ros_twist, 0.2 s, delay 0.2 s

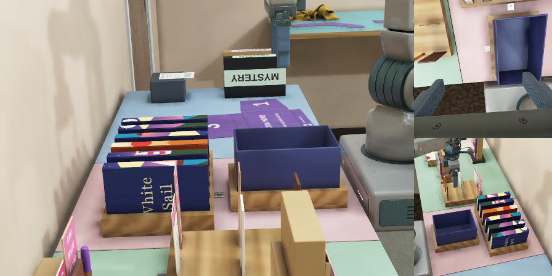R 356 210 1131, 0 0 -100, 1 -100 0, 110. Camera 462 1357 1379, 3 -94 -33, -100 -1 -4

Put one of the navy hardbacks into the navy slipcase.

twist: {linear: {x: 0.089, y: -0.017, z: -0.053}, angular: {x: 0.00, y: 0.00, z: -0.01}}
gripper: {position: 0.052}
